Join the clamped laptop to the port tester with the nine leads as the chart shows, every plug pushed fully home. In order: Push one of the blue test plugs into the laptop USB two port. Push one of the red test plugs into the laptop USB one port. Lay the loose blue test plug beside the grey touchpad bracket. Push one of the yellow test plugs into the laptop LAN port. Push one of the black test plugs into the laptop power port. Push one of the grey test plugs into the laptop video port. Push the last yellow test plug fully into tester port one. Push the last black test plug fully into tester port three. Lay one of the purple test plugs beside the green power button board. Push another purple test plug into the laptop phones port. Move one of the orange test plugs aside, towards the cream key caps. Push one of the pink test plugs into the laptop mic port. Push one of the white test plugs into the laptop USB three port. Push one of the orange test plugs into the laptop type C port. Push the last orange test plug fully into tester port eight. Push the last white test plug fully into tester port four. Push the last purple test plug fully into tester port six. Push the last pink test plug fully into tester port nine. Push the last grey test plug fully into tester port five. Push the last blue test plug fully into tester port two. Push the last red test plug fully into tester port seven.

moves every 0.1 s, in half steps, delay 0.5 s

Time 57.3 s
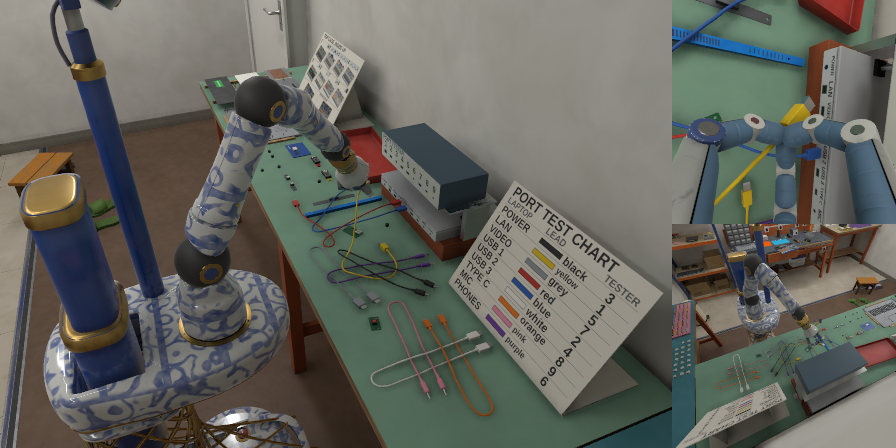C535 R515699580529579553595472490000t500492633i505504631m493506633e465598491

R495506529503548492500
R497506523501540493500
R498506516499528494500
R499504507501516496500
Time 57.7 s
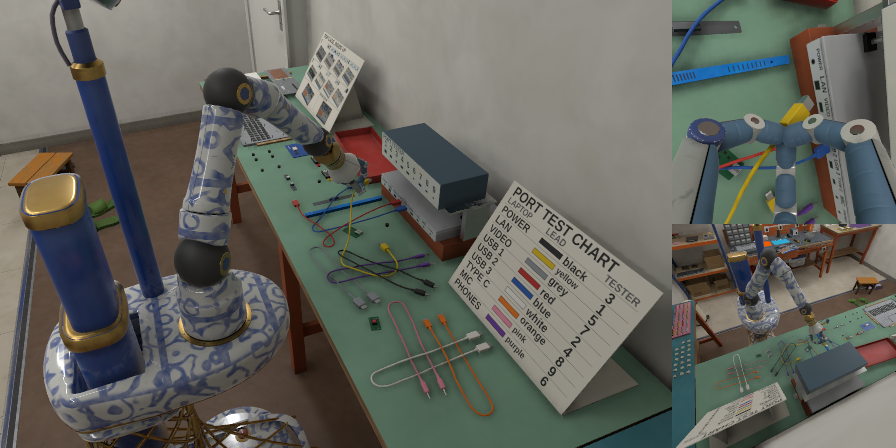C535 R515701586546577543587471459000t500492633i505504631m493506633e447599509

Rt500518485i480488480m522485477
Rt500515488i484490485m518487482
R501500498498500499500
hold
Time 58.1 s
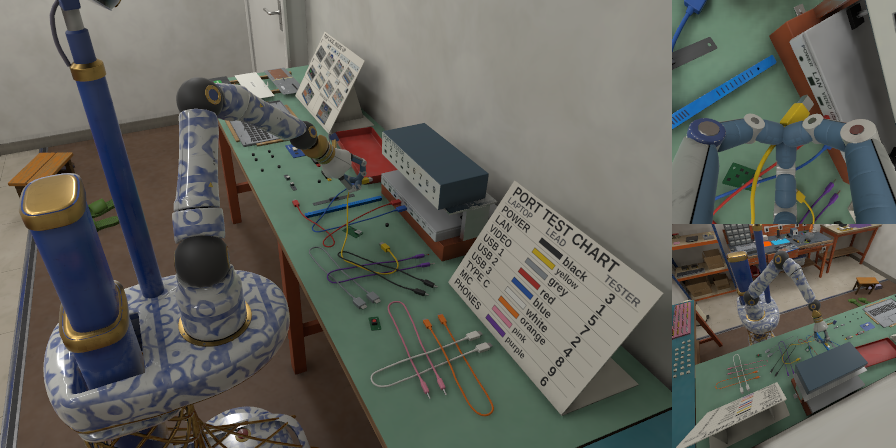C535 R514702591559575528570470435000t500492633i505504631m493506633e428610525

hold
R510514503503504500500
R521532509507508498500
R535548514510512497500
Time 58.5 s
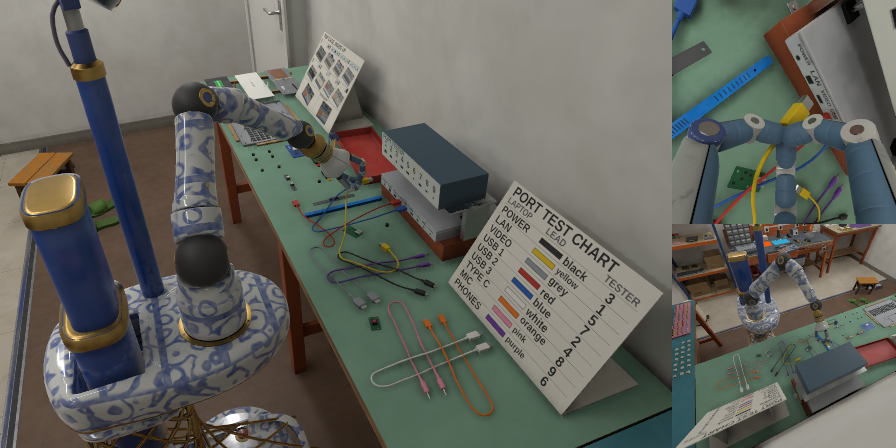C535 R514702591562574526566469432000t500492633i505504631m493506633e424613528

R540552516511512499500i483490484m519487481
R540540516508508499500t500517486i481489481m521486478
R535524514506504499500t500519484i479487478m523485475
R519510508t500520483i478487477m524484473
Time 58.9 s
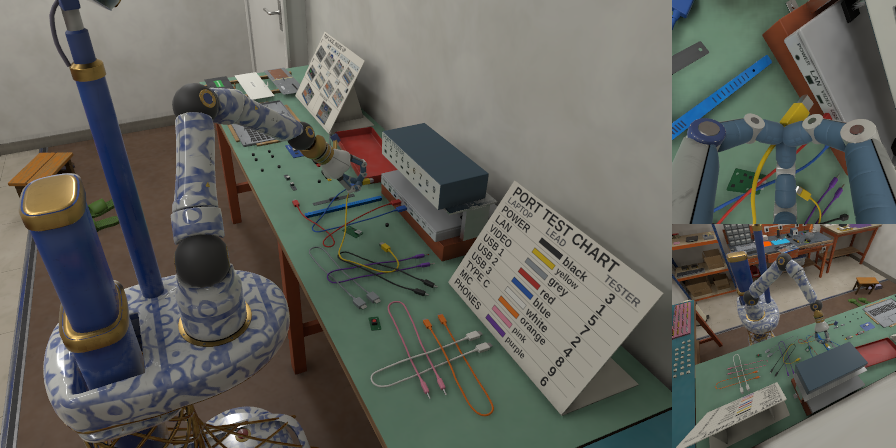C535 R515704592562574526565469430000t500492633i505504631m493506633e424614529

Rt500517486i481489481m521486478
Rt500515488i484490485m518487482
hold
R500500500
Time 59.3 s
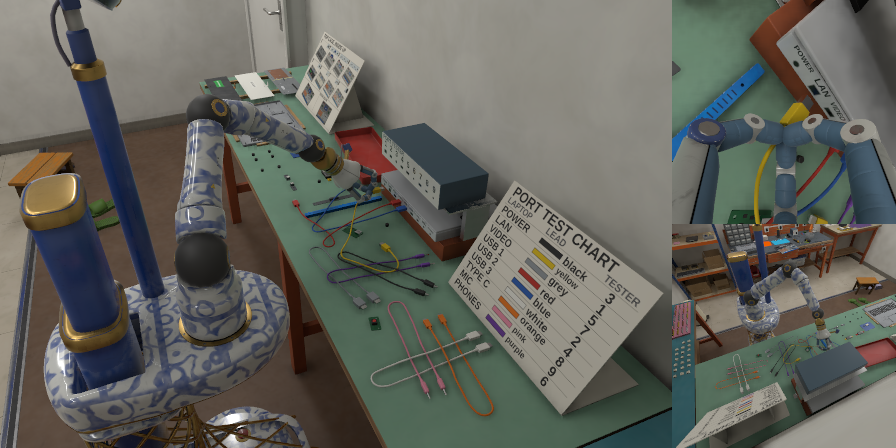C535 R524713595565571525559473424000t500492633i505504631m493506634e427624537

hold
R502500501498502499500
R506498502493504499500
R508498503493504499500
R509500502
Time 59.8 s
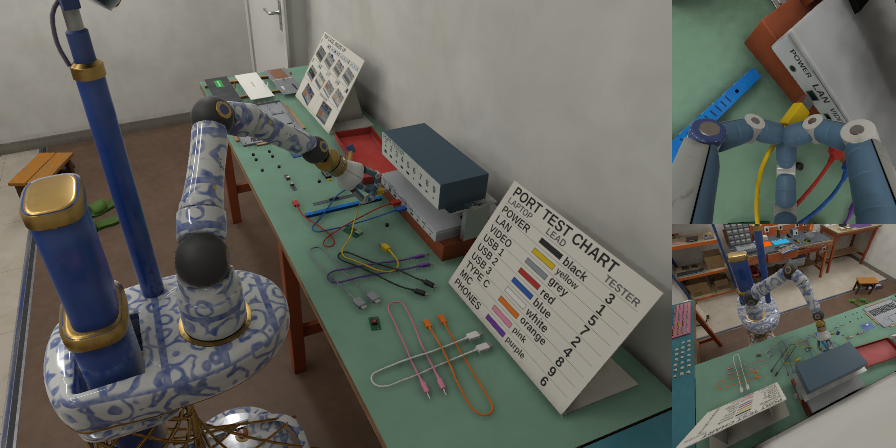C535 R525714596565571526559473424000t500493633i505504632m493506634e430625538

R507500501
R508504499
R510504500
R510500503
R510498503
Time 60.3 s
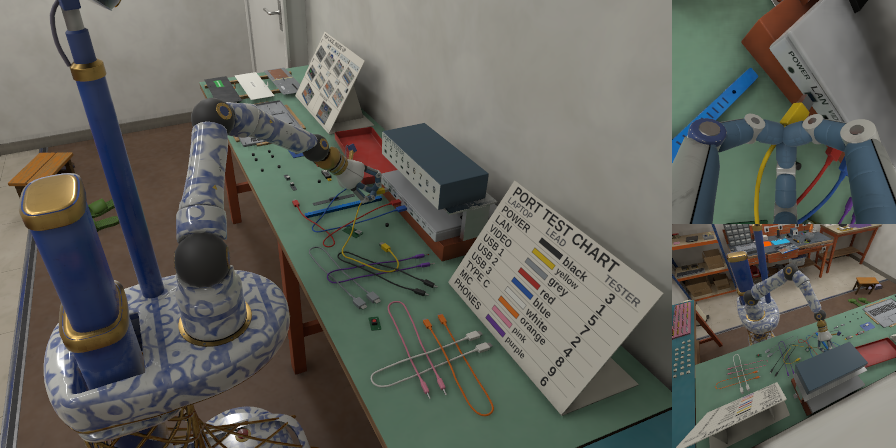C535 R526714596566572522557471424000t500493633i505504632m493506634e429627539

R512498504t500517486i482489482m521486479
R513500505t500518484i480488479m522485476
R513500505t500520482i478487476m524484472
R516500505m524484473
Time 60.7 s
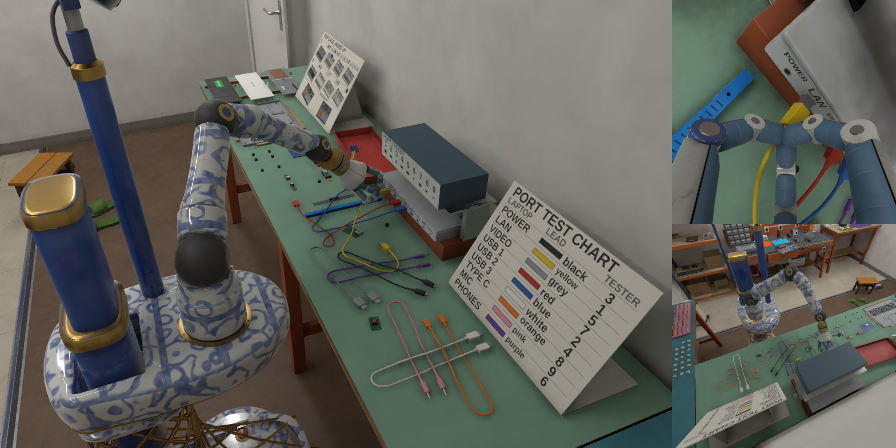C535 R528715596566572522557470423000t500493633i505504632m493506634e431628539

R519500505t500520483
R522500504
R521500506
R500500500500500500500
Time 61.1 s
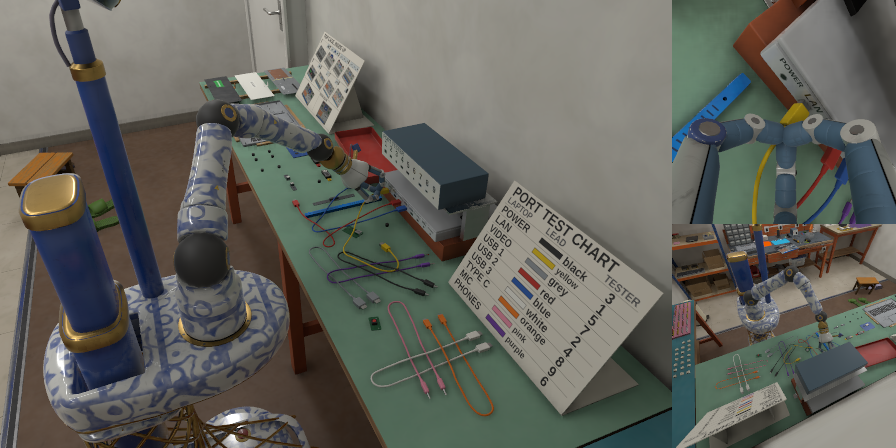C535 R529714597566572522557470424000t500493633i505504631m493506634e432628540

R500500500
hold
Ri478486476
hold
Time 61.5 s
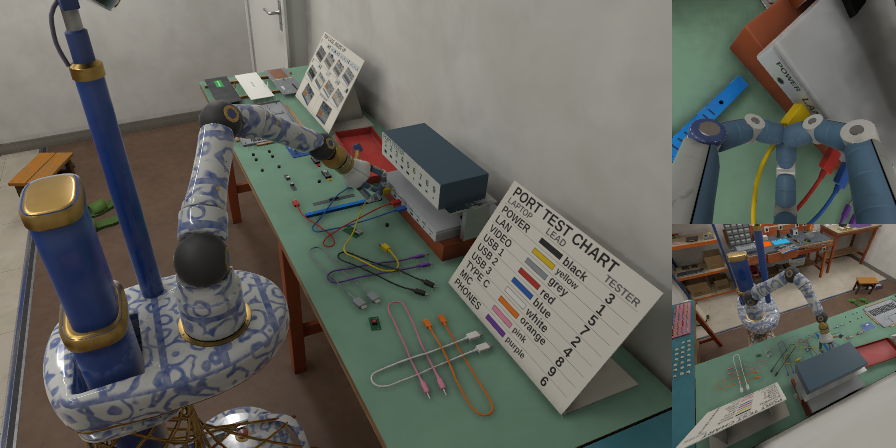C535 R530714597566572521557470424000t500493633i505504631m493506634e434629540

hold
R500500500
R498500499
Rt500518484i479487478m523484475
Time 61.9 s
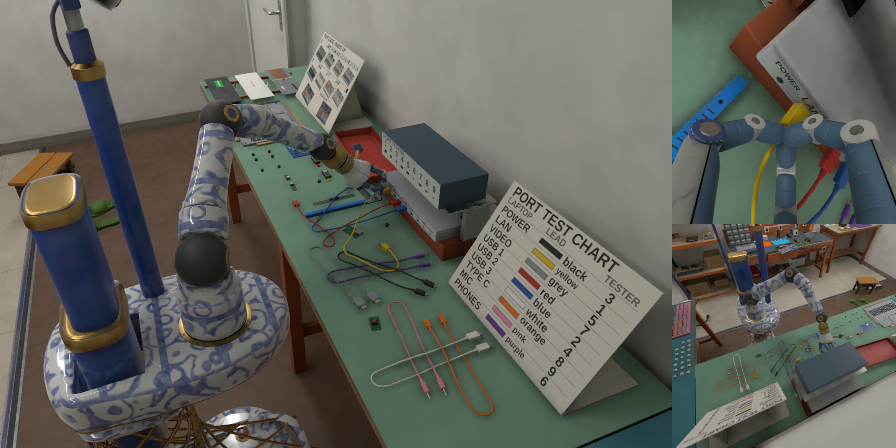C535 R530715597566572521557470423000t500493633i505504632m493507634e433629540

Rt500515488i483489484m519486481
Rt500517486i481488482m521485478
Rt500518484i479487479m523484475
Rt500519483i479487477m523484474
Rt500514488i484490484m518487481
Rt500503495i496497495m506494492
Rt500495499i505502500m497499498
Rt500494499i507503501m495500499
Rt500493500m494501500
Rt500497500
Ri501501500m496501500
R498498499t500501500m499500500
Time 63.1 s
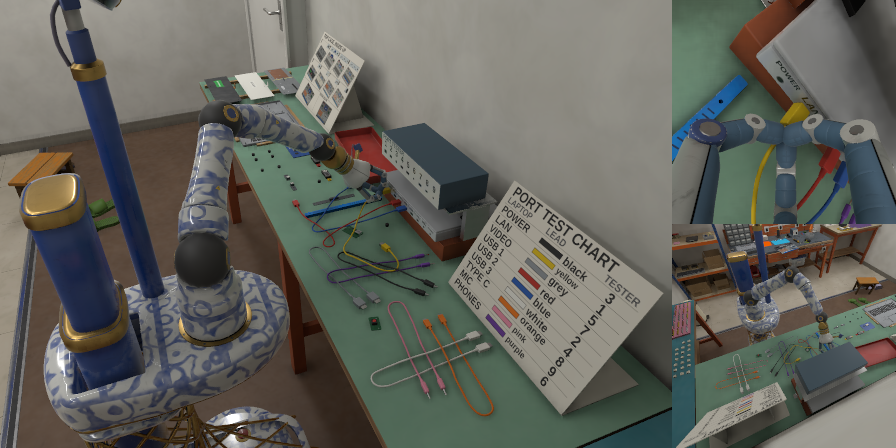C535 R530715597566572521557470424000t500493633i505504632m493506634e433629540

R496488499m501500500
R494476498t500498500i502501500m499501500
R490464497m499501500
R484456498
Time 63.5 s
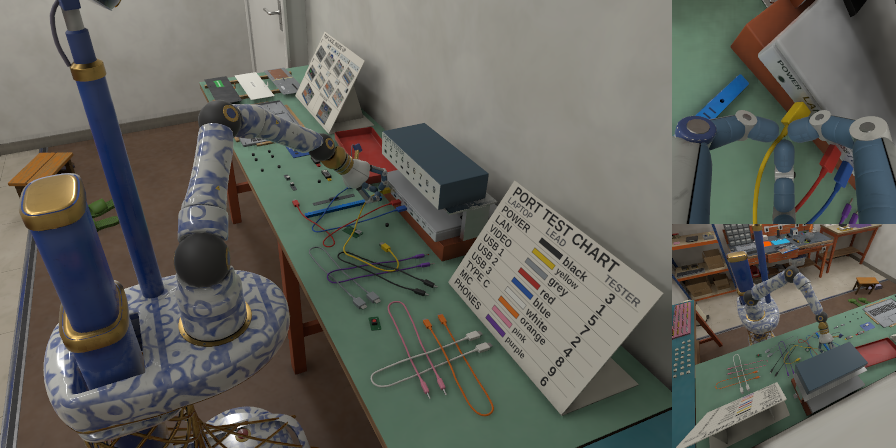C535 R530715597566572521557470424012t500486632i512506633m488507633e433628540

R481456495
R484462495
R490478497
hold
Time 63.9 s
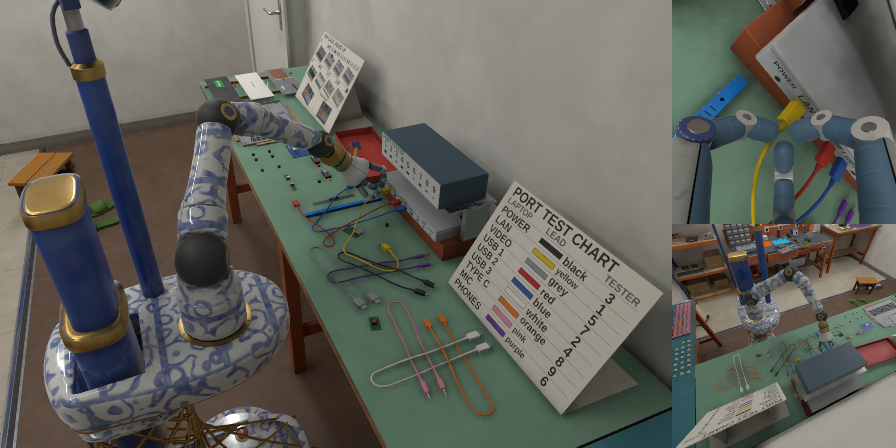C535 R529712596566572521557470424013t500486632i512507632m487507633e432627539

hold
hold
R503502477500502500500
R504504450500504500500
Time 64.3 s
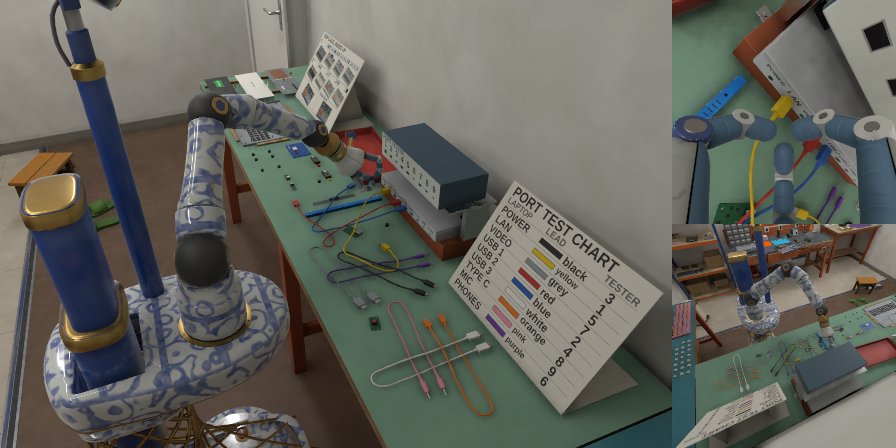C535 R525703596566572522557471424015t500484632i513508632m486508633e429622535

R506506421500506500500
R507506404499510502500
R509508391498514503500
R509510388496518505500
R510510386496522505500
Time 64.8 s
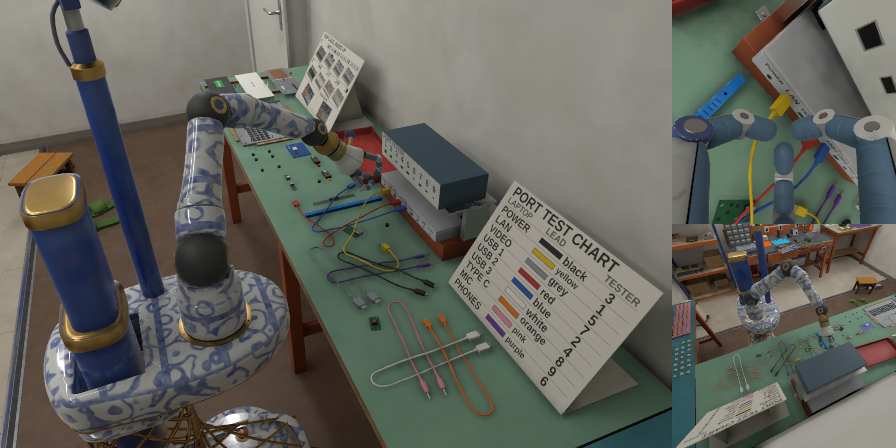C535 R525703594566572521557470423015t500484632i513508632m486508633e428621535

R512510387496524505500
R510510386498528506500
R509508388498530506500
R511508389497534508500
